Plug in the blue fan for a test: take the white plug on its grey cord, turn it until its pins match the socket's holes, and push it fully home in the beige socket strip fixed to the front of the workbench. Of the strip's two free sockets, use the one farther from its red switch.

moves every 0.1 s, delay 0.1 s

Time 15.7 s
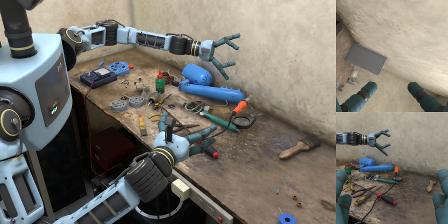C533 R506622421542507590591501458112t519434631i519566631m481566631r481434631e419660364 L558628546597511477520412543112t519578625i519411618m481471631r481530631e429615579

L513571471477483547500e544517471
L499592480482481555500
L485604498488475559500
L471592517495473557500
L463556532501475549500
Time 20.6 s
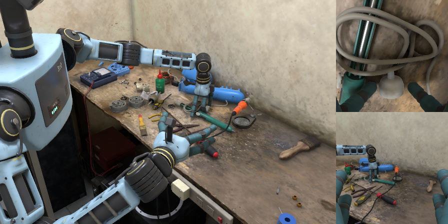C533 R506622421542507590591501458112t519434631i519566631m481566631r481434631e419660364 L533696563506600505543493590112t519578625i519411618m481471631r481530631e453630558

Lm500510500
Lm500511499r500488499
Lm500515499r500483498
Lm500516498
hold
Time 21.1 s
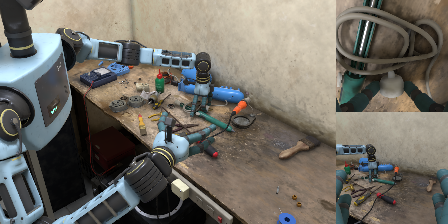C533 R506622421542507590591501458112t519434631i519566631m481566631r481434631e419660364 L533695563506600505543493590112t519578625i519411618m481477633r481523633e453630558

Lm500516496
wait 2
L499496500
L499491500
L499486500
L498483500
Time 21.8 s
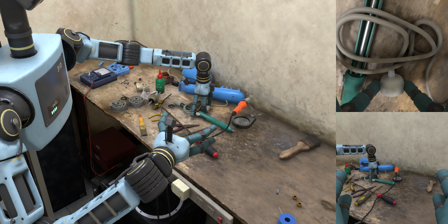C533 R506622421542507590591501458112t519434631i519566631m481566631r481434631e419660364 L533694563506600505543493590112t519578625i519411618m481477634r481523634e453630558

L498483500
L498484500
L499489499
hold
hold
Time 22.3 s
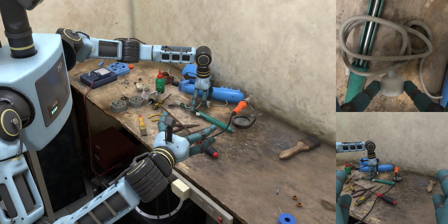C533 R506622421542507590591501458112t519434631i519566631m481566631r481434631e419660364 L533688563506600505543493590112t519578625i519411618m481477634r481523634e452628560

hold
Lt500491505i500502502
Lt500479506i500508506
Lt500472508i500510507
Lt500458506i500510507
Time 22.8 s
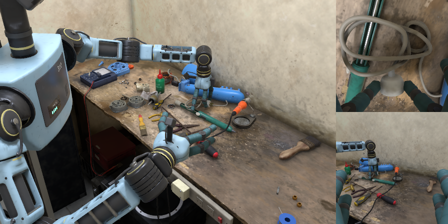C533 R506622421542507590591501458112t519434631i519566631m481566631r481434631e419660364 L533688563506600505543493590112t519564631i519415621m481477634r481523634e453628560

Lt500458501i500523512
Lt500462497i500524511
Lt500476496i500525510
Li500526507
Li500526505
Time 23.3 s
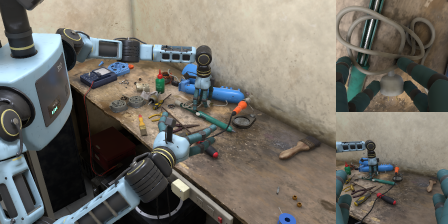C533 R506622421542507590591501458112t519434631i519566631m481566631r481434631e419660364 L533688563506600505543493590055t519512632i519441635m481477634r481523634e453628560

Li500526503
Li500524501
Li500520499
hold
hold
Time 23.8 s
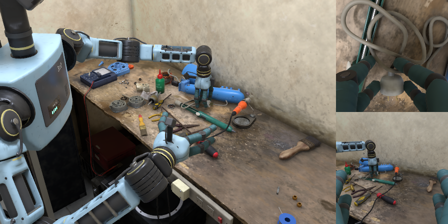C533 R506622421542507590591501458112t519434631i519566631m481566631r481434631e419660364 L533688563506600505543493590021t519510632i519472639m481477634r481523634e453628560

hold
Li500501498
Li500511497
Li500512497
Li500513496
Li500511496
Li500509496
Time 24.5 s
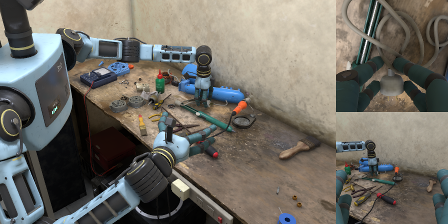C533 R506622421542507590591501458112t519434631i519566631m481566631r481434631e419660364 L533688563506600505543493590010t518509632i519483636m481477634r481523634e453628560

Li500509495
hold
hold
hold
hold
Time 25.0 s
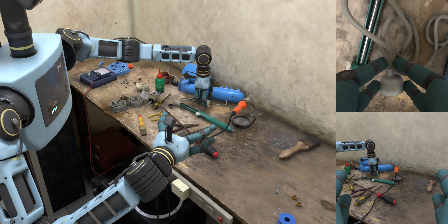C533 R506622421542507590591501458112t519434631i519566631m481566631r481434631e419660364 L533688563506600505543493590005t518510632i519489632m481477634r481523634e453628560

L499498500t500490496i500514494m500521493r500478492
L499497500t500476486i500535477m500543476r500456475
L499495500t500465473i500547455m500556453r500443452
L499493500t500465471i500546451m500558447r500442446
L498491499t500467472
L498489499i500544453
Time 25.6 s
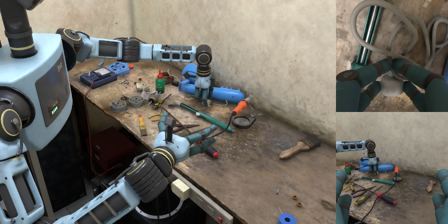C533 R506622421542507590591501458112t519434631i519566631m481566631r481434631e419660364 L533687563506600505543493590000t518505629i519495629m481479633r481521633e453627560

L499484500
L499479500
L499470500
L499462499
L499455499e503483504
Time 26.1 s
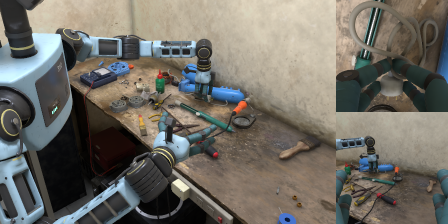C533 R506622421542507590591501458112t519434631i519566631m481566631r481434631e419660364 L533680564506600505543493590000t518505629i519495629m481479633r481521633e452625561

L498452500
L498451500
L498454499
L499460499
L499468499
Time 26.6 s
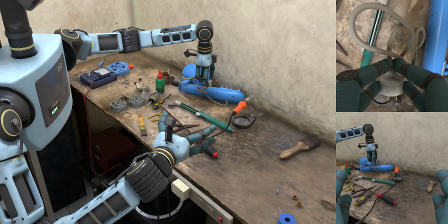C533 R506622421542507590591501458112t519434631i519566631m481566631r481434631e419660364 L533660564506600505542493590000t518505629i519495629m481479633r481521633e453618563

L499477499
L498484500
hold
L499495500
L499498499t500468473
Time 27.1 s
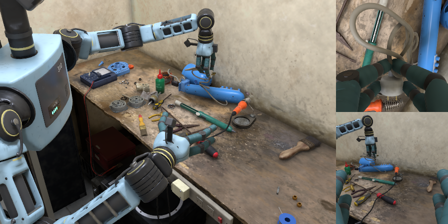C533 R506622421542507590591501458112t519434631i519566631m481566631r481434631e419660364 L533650564506600505543493590000t518505629i519495629m481479633r481521633e455615563

hold
hold
hold
Lt500497497i500519488
Lt500528503i500483503
Lt500538505i500476506
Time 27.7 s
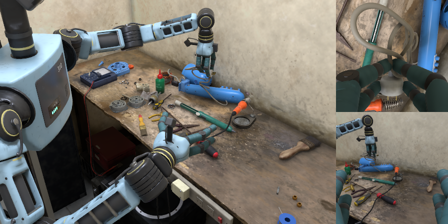C533 R506622421542507590591501458112t519434631i519566631m481566631r481434631e419660364 L533650564506600505543493590000t518507629i519495629m481479633r481521633e455615562

Lt500542503
Lt500531498i500475503
Li500475500
Lt500508498i500475498
Li500475496
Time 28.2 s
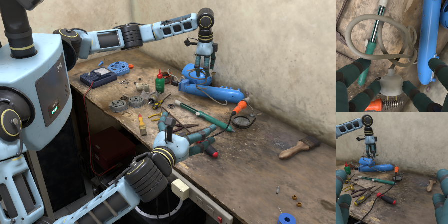C533 R506622421542507590591501458112t519434631i519566631m481566631r481434631e419660364 L533650564506600505543493590079t518556631i519460635m481479633r481521633e455615562

Li500482497
hold
hold
hold
R498500491500502500500 L496496488500499500500
R497500482500503500500 L494493475500498500500
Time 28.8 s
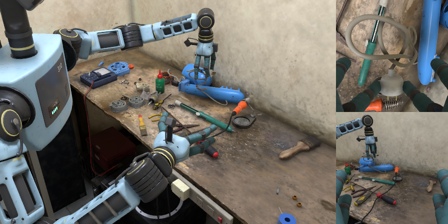C533 R506622421542507590591501458112t519434631i519566631m481566631r481434631e419660364 L533650564506600505543493590102t518557631i519439631m481479633r481521633e455615562

R496500471500505500500 L491489459500496500500
R495500465500506500500 L488487448500495501500
R495499461500507500500 L487486441500495501500e508498492
R495499460500507500500 L487485439500495501500e509491492
R495499459500507500500 L487485438499495501500e510484492
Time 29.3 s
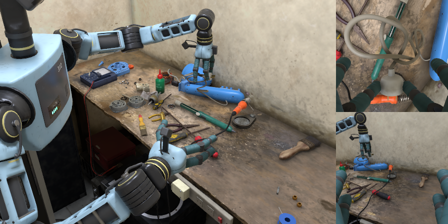C533 R505622410548507587587501452112t519434631i519566631m481566631r481434631e414660361 L530646547506600505538493592102t518557631i519439631m481479633r481521633e456616561

R495500460500507499500 L486485438499495502500e512481489
R495500460500507500500 L486485437499495502500e514478486
R495499460500507500500 L486485436499495502500e515476483
R495500460500508500500 L486487436499494501500e517476480
R495499459500508500500e492499497 L486489436499494501500e516478476
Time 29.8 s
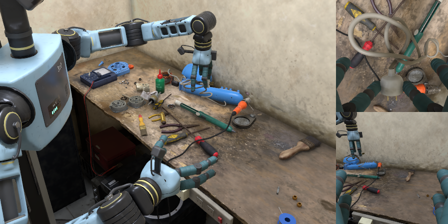C533 R504622393557507582582501443112t519434631i519566631m481566631r481434631e408659358 L525641521504600506531494595102t518557631i519439631m481479633r481521633e461608557

R494500460500507500500e492498496 L486492437499493501500e517484472
R495499461500507500500 L485494437499492502500e518485467
R495500463500507500500 L486497437499490502500e516487466
R496500466500506500500 L486499437499488503500e517490460
R496499471500505500500 L486502438499487503500e515495459
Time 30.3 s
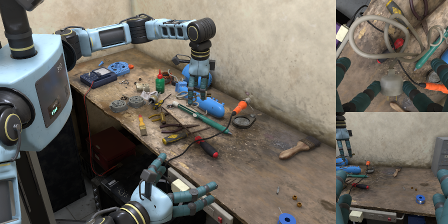C533 R503622375566507575575501434112t519434631i519566631m481566631r481434631e405658355 L519638493501600505520494598102t518557631i519439631m481479633r481521633e468600545

R497499478500504500500 L486505438499486503500
R497499487500503500500 L486508438499486502500
L485512438499485502500
L486517440498484502500
L486523443498483503500
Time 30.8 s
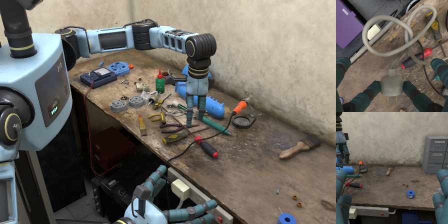C533 R502622366570507571571501430112t519434631i519566631m481566631r481434631e403657354 L514640466496600505500495600102t518557631i519439631m481479633r481521633e474600526

L488531447498483503500
L489538452499482503500e498515459
R499499501 L490545459499482502500
L492550465499482502500
L493555472498481502500
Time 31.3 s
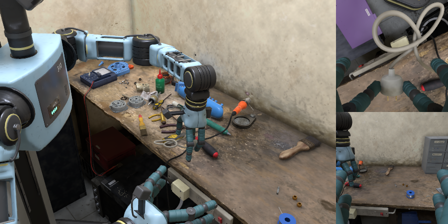C533 R502622366570507571571501430112t519434631i519566631m481566631r481434631e403657354 L509654443491600502475495597102t518557631i519439631m481479633r481521633e474606507

L494558476498481503500
L496558480499483503500
L497557484499487502500
L499553490499492500500
L500548496
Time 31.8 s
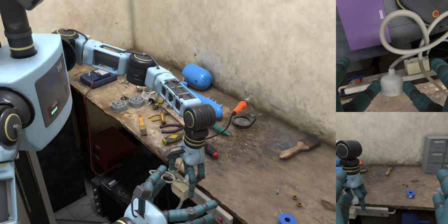C533 R502622366570507571571501430112t519434631i519566631m481566631r481434631e403657354 L507679432486599499451494587102t518557631i519439631m481479633r481521633e471617495

L501539500
L501530502
L501518502
hold
hold
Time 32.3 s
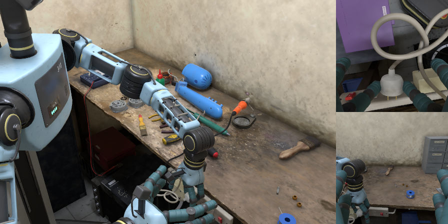C533 R502622366570507571571501430112t519434631i519566631m481566631r481434631e403657354 L508695431486599497448495585102t518557631i519439631m481479633r481521633e467624489

L499500502500500500500
hold
hold
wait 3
R498499502
hold
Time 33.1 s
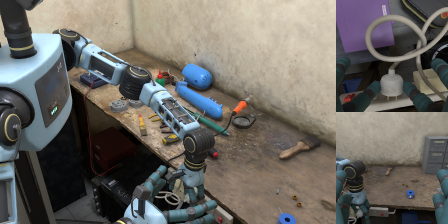C533 R502622366570507571571501430112t519434631i519566631m481566631r481434631e403657354 L508696431486599497449495586102t518557631i519439631m481479633r481521633e466625489

hold
hold
hold
R499504501e501505500 L499504501e500504498
R499512501e501513500 L499512501e500512498
R499521501e501522500 L499521501e499521497
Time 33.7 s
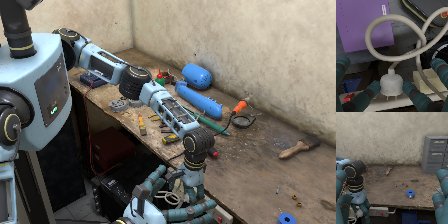C533 R502622366570507571571501430112t519434631i519566631m481566631r481434631e403657354 L508696431486599497448495586102t518557631i519439631m481479633r481521633e466625489

R499527501e501526500 L499527500e499526497
R499527501e501528500 L499527500e499528498
R499522501e501525499 L499522501e500525500
R499513501 L499513501
hold
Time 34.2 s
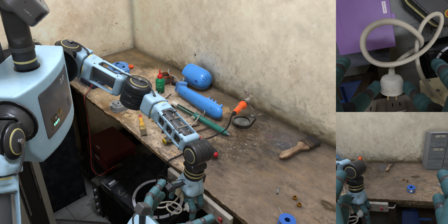C533 R502633366570507571571501430112t519434631i519566631m481566631r481434631e403668355 L508707431486599497448495586102t518557631i519439631m481479633r481521633e466635489

hold
hold
hold
L500499502501497499500
L502499503501494498500
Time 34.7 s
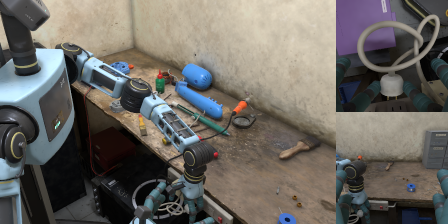C533 R502634366570507571571501430112t519434631i519566631m481566631r481434631e403669354 L508708431486599497448495585102t518557631i519439631m481479633r481521633e466637489

L504499504501491497500
L504500505501490497500
L505500506502491498500
L506500506502493498500
L507499506
